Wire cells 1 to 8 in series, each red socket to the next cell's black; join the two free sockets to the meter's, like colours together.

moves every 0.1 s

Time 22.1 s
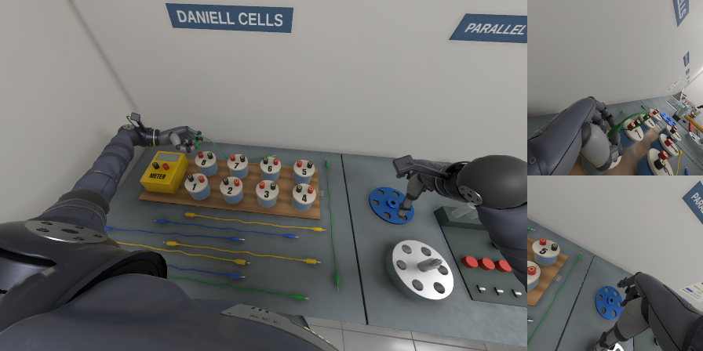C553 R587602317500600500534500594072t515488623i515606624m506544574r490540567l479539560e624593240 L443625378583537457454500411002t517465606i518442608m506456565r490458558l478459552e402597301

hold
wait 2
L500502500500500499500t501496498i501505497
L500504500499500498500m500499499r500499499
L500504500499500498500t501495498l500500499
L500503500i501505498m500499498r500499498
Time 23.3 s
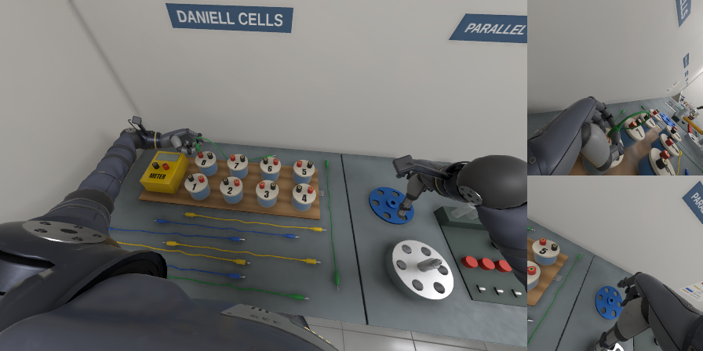C553 R587602317500600500534500594072t515488623i515606624m506544574r490540567l479539560e624593240 L443628378583535457454500411002t518465606i518442608m506455563r490457556l478459551e403598302

hold
hold
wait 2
Lt501493497i501507496
L499501500t501491496i502509495
L499503500
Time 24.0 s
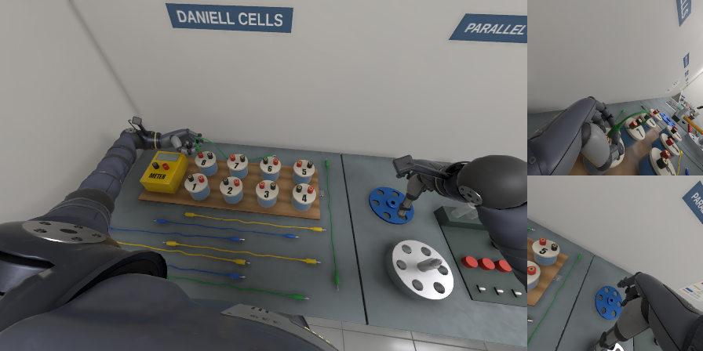C553 R587602317500600500534500594072t515488623i515606624m506544574r490540567l479539560e624593240 L443628378583535457454500411002t518465606i519442608m506455563r490457556l478459551e404598302

L500505499t501491496i502510495
L500507499i501510494
L500509499t501490495i501511494
L500510499t502487494i502513492
L499511498t502486493i503514491
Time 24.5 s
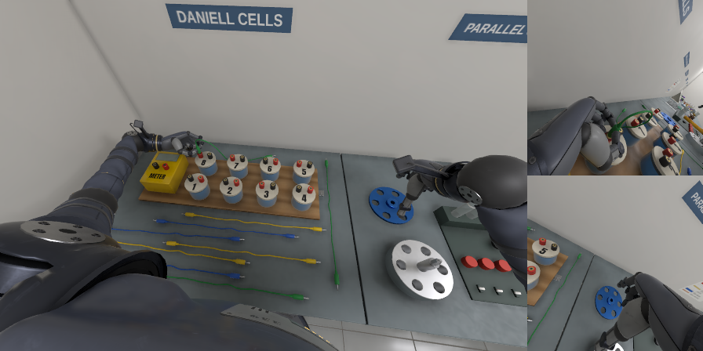C553 R587602317500600500534500594072t515488623i515606624m506544574r490540567l479539560e624593240 L443631378583535457454501411001t519464606i520442608m506455563r490457556l478459551e405599303

L499513497t501484491i503516489
L500513497t501483490i502518487
L499512498t501481489i503520486
L499511498t501481488
L499508499i503520487e497499499
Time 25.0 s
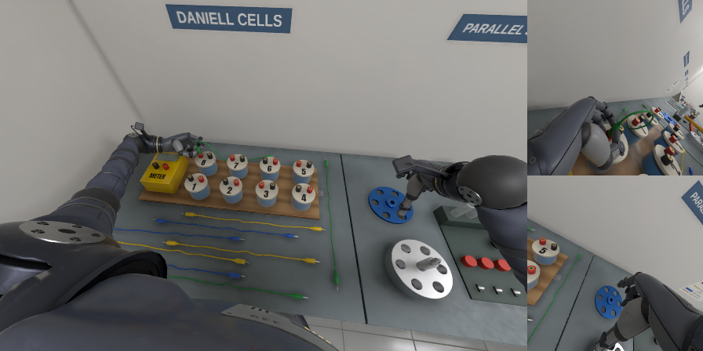C552 R587602317500600500534500594072t515488623i515606624m506544574r490540567l479539560e623593240 L443632379584535458454502411000t520463605i519441608m506455563r490457556l478459551e405599304

L499506499
L499503500
L499502500
hold
L499502500
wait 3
L499499500t501485491i503517489
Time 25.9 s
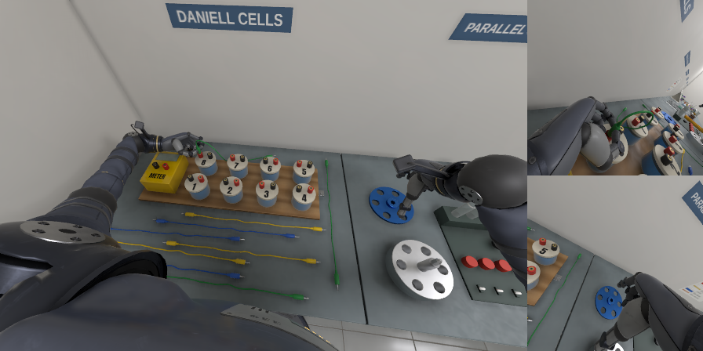C553 R587601317500600500534500594072t515488623i515606624m506544574r490540567l479539560e624593240 L443632378583535457454501411000t519463605i519442608m506455563r490457556l478459551e404598303

L499497500t500490495i502512494
L499497500t500496498i500504498
L499496500t501501500i500499500
L495491502t500502500i499498500
L490485505t501500500i500500499
